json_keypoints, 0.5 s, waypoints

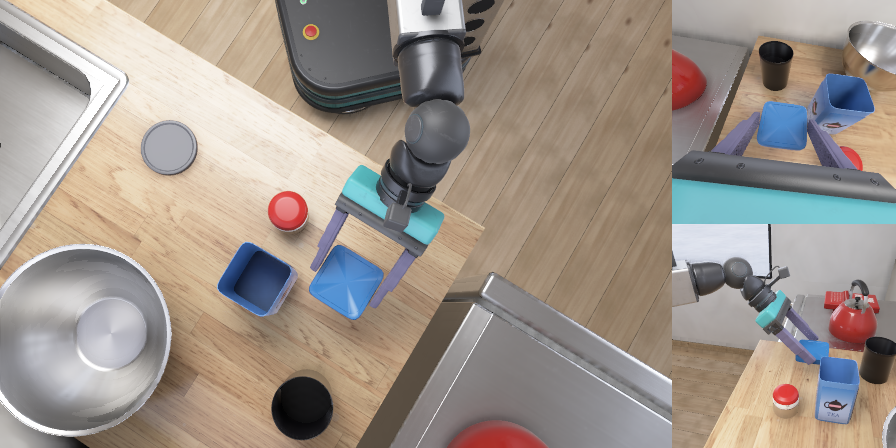R 286 787 1008, 50 50 -71, 71 -71 0, 89. Camera 309 817 1842, -3 -13 -99, -97 23 0
{"arm": {"points": [225.9, 727.2, 1092.9, 247.1, 825.5, 1007.8, 324.0, 748.7, 1007.6]}}

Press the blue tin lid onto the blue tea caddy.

{"arm": {"points": [281.5, 713.4, 1178.6, 307.4, 806.3, 1093.4, 373.8, 741.2, 1093.3]}}
